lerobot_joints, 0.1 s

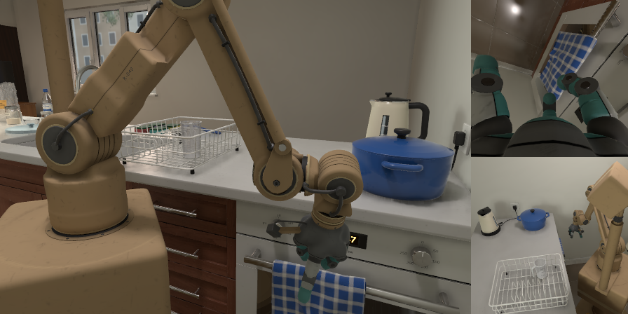R joints 34 44 154 17 97 -77, 458 -215 787, 6 30 -95, 71 65 25, 69, tips 0 -85 117, 21 12 119, -21 12 120. Torso joints 39. Camera 104 -680 1156, 35 90 -25, 93 -36 0
{"j1.pos": 34.0, "j2.pos": 44.0, "j3.pos": 154.0, "j4.pos": 16.6, "j5.pos": 96.7, "j6.pos": -76.8, "grip.pos": 52, "thumb_x.pos": 0.0, "thumb_y.pos": -85.5, "thumb_z.pos": 116.9, "index_x.pos": 21.2, "index_y.pos": 12.2, "index_z.pos": 119.3, "middle_x.pos": -21.1, "middle_y.pos": 12.2, "middle_z.pos": 119.5, "t1.pos": 39.2}

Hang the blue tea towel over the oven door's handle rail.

{"done": true}
